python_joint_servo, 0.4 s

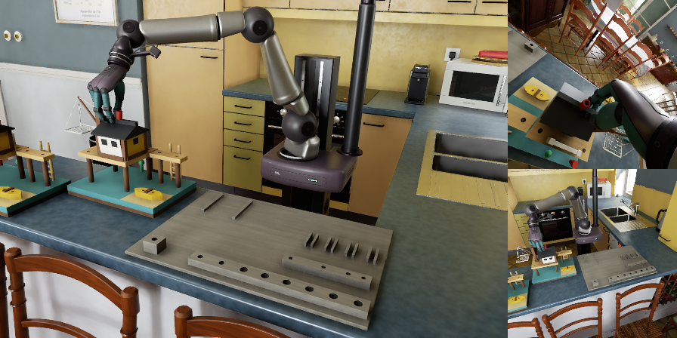R joints 41 28 -16 68 40 65 -63, 499 -382 216, 0 0 -100, 100 -2 0, 6, tips 14 36 124, 24 57 126, 6 58 125, -10 43 56, -22 42 51. Torso joints 644. Base. Camera 1315 393 496, -85 -37 -36, -41 91 3
arm.servo_j([0.708, 0.494, -0.276, 1.186, 0.697, 1.134, -1.103])
arm.gripper.move(0.006)
arm.move_thumb(0.014, 0.036, 0.124)
arm.move_index(0.024, 0.057, 0.126)
arm.move_middle(0.006, 0.058, 0.125)
arm.move_ring(-0.010, 0.043, 0.056)
arm.move_little(-0.022, 0.042, 0.051)
torso.move(0.644)
base.move(0.000, 0.000, 0.000)

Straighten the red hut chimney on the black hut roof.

arm.servo_j([0.702, 0.482, -0.278, 1.210, 0.698, 1.110, -1.099])
arm.gripper.move(0.000)
arm.move_thumb(0.017, 0.057, 0.117)
arm.move_index(0.022, 0.046, 0.122)
arm.move_middle(0.006, 0.050, 0.120)
arm.move_little(-0.021, 0.041, 0.051)
